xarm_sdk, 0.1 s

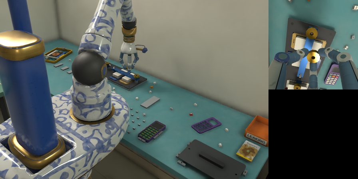R 531 230 900, 0 -1 -100, -96 27 0, 25, tips 0 -20 147, 18 10 146, -18 11 147. Base. Camera -438 -591 1516, 67 54 -51, 64 -77 2
arm.set_servo_cartesian([531.5, 229.6, 900.3, -180.0, -0.9, -105.8])
arm.set_gripper_position(150)
arm.move_thumb(0.0, -20.0, 147.0)
arm.move_index(18.0, 10.2, 146.0)
arm.move_middle(-18.0, 10.6, 146.6)
base.move(0.0, 0.0, 0.0)

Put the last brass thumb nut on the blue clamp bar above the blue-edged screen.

arm.set_servo_cartesian([539.8, 287.2, 900.0, -179.7, -0.2, -92.3])
arm.set_gripper_position(60)
arm.move_thumb(0.0, -13.7, 144.7)
arm.move_index(10.8, 7.4, 143.1)
arm.move_middle(-11.3, 6.2, 143.6)
base.move(0.2, 0.0, 0.0)
